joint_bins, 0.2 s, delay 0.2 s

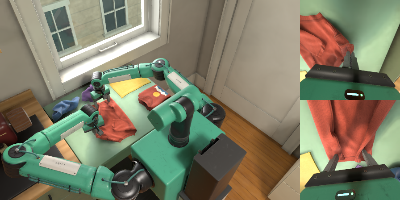R joints 92 10 -104 64 98 -78 54, 704 -19 777, 0 0 -100, 1 100 0, 78. L joints 104 41 -111 119 -94 69 -116, 520 141 815, 15 -7 -99, 25 97 -3, 3. Torso joints 489. Base. Camera -249 412 1912, 51 -44 -74, -65 -76 1

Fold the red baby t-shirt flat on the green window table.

128 128 128 128 128 128 128 182 132 103 130 119 133 146 160 0 128 128 128 128
